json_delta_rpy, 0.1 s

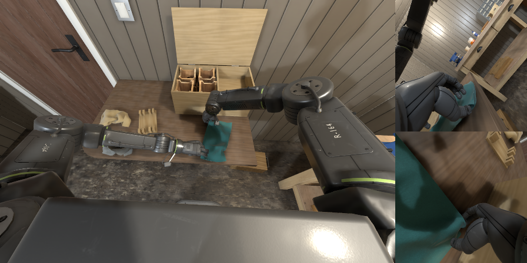R 567 -63 27, 20 -55 -81, 25 83 -50, 29, tips 13 20 104, 18 63 103, 5 61 105, -8 34 55, -18 33 50. L 369 -5 25, 16 -50 -85, 10 86 -49, 23, tips 13 -22 104, 20 -58 105, 5 -57 105, -8 -34 55, -18 -33 50. Base. Head 3 57. Camera 124 4 613, 54 3 -84, 5 -100 0

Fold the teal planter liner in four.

{"right": {"position": {"x": 0.3, "y": 6.2, "z": 2.5}, "rotation": {"roll": 0.2, "pitch": 0.0, "yaw": -0.3}, "grip": 0.36}, "left": {"position": {"x": 1.3, "y": 4.3, "z": 2.4}, "rotation": {"roll": 0.7, "pitch": -0.2, "yaw": 0.0}, "grip": 0.30}}
